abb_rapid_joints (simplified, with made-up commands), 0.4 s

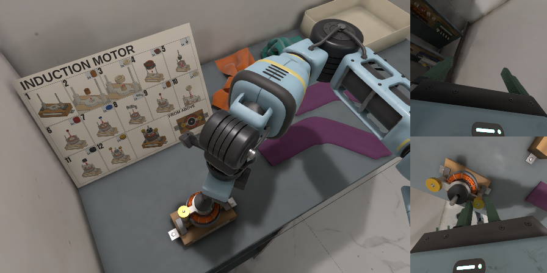R joints 111 65 -82 125 -90 94 74, 408 -287 948, 0 1 -100, -23 -97 0, 29. L joints -37 7 -8 127 -1 -25 0, 172 197 651, 63 -16 -76, 18 98 -6, 110. Torso joints 415. Base. Camera 411 -63 1507, 8 -54 -84, -99 -15 0
T_ROB_R: MoveAbsJ [110.8,64.5,-82.5,125.1,-89.7,93.5,74.0], v10, fine, tool0;
T_ROB_R: g_MoveTo 28.6;
T_ROB_L: MoveAbsJ [-36.5,6.8,-8.4,127.3,-1.3,-24.7,0.2], v10, fine, tool0;
T_ROB_L: g_MoveTo 110.0;
Set_torso [414.9];
Set_base [0.0,0.0,0.0];

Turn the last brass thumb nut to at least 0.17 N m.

T_ROB_R: MoveAbsJ [110.4,64.7,-82.1,125.1,-89.8,93.5,26.1], v10, fine, tool0;
Set_base [0.0,0.2,0.0];
